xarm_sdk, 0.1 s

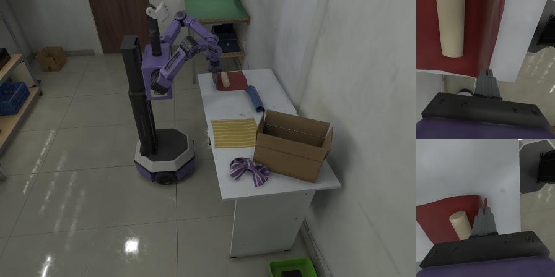R 429 21 79, 0 0 -100, -100 1 0, 2. L 429 206 78, 0 0 -100, -100 1 0, 2. Base. Camera 240 -1696 1102, 6 73 -68, 100 -9 -1
right.set_servo_cartesian([428.5, 21.0, 78.9, -179.9, 0.1, -90.3])
right.set_gripper_position(19)
left.set_servo_cartesian([428.7, 205.7, 77.8, 179.9, -0.1, -90.4])
left.set_gripper_position(20)
base.move(0.0, 0.0, 0.0)

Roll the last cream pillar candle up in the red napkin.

right.set_servo_cartesian([450.8, 21.1, 90.7, -179.9, 0.0, -90.3])
right.set_gripper_position(11)
left.set_servo_cartesian([451.0, 205.8, 89.6, 180.0, -0.1, -90.3])
left.set_gripper_position(40)
